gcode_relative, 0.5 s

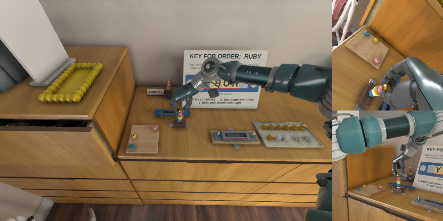R 560 -68 108, 1 0 -100, 1 100 0, 9, tips 15 35 124, 24 59 125, 6 59 125, -10 42 56, -22 42 51. Base. Head 0 46. Camera 135 -4 546, 70 0 -72, 0 -100 0

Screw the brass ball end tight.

G91 G1 X0.8 Y-0.6 Z-0.3 A-0.1 B0.2 C3.2 S0.0
M100 (thumb) 0.4 -9.7 3.2
M100 (index) 0.8 3.5 1.1
M100 (middle) 0.1 5.1 2.0
M100 (ring) 0.1 1.1 -1.1
